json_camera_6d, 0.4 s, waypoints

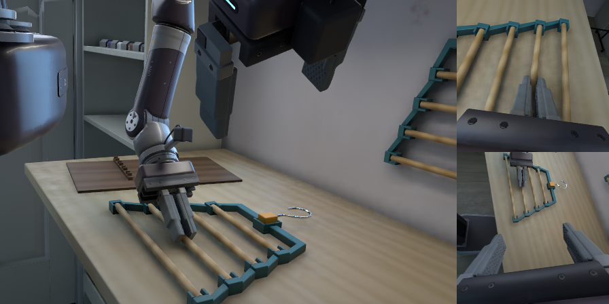R 33 -49 369, -7 55 83, 84 -41 35, 94. L -72 128 716, 35 79 -50, -86 7 -50, 11. Base. Camera 315, 7 -97 -23
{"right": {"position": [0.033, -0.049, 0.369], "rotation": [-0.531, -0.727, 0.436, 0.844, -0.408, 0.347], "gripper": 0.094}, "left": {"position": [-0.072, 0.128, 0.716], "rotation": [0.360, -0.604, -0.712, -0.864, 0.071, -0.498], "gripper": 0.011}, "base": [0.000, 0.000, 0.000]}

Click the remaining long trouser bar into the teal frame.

{"right": {"position": [0.034, -0.049, 0.369], "rotation": [-0.530, -0.727, 0.437, 0.845, -0.407, 0.348], "gripper": 0.094}, "left": {"position": [-0.072, 0.133, 0.717], "rotation": [0.373, -0.593, -0.714, -0.864, 0.059, -0.500], "gripper": 0.000}, "base": [0.000, 0.000, 0.000]}
